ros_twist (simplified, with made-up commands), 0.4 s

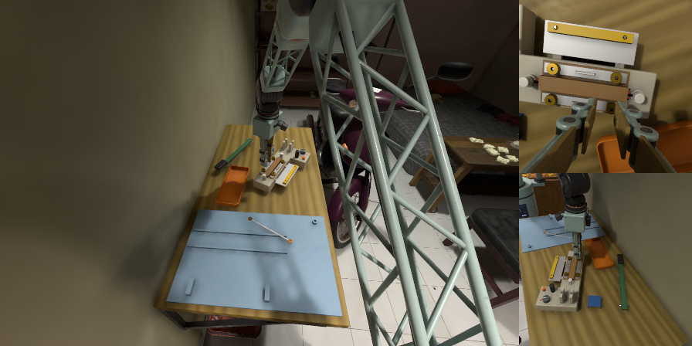R 844 251 130, 2 1 -100, -91 42 -2, 28. Camera 62 217 760, 73 6 -68, 9 -100 0

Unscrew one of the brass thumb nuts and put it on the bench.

twist: {linear: {x: -0.064, y: -0.080, z: -0.020}, angular: {x: 0.01, y: 0.00, z: -0.96}}
gripper: {position: 0.028}
